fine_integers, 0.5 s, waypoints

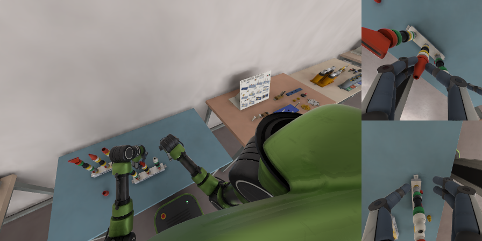R 417 -98 1003, -13 -2 -99, -98 -12 13, 45, tips 0 -32 145, 12 30 146, -12 31 147. L 422 76 1049, -7 10 -99, 58 -81 -12, 14, tips 0 15 143, 12 -16 146, -12 -17 146. Base. Camera 100 -32 1788, 55 -26 -79, -43 -90 0
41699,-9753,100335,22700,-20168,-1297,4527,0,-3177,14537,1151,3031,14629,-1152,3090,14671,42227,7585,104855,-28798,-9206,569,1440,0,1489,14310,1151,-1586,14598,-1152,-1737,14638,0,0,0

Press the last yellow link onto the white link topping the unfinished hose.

41289,-9346,102611,22697,-20167,-1292,4489,0,-3187,14541,1152,3066,14635,-1151,3129,14678,40650,10842,113946,-28793,-9117,561,4255,0,3029,14493,1152,-3016,14674,-1151,-3040,14715,-14,-65,0
